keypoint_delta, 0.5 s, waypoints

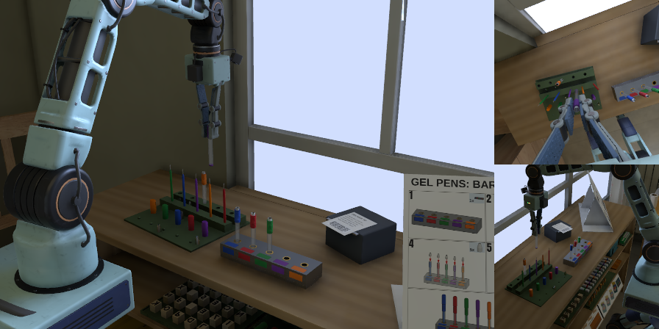R -96 396 1338, 0 100 1, 75 0 -67, 12. Camera 644, 0 34 94, 100 1 0

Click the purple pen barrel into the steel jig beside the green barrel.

R609505336507499491491499508
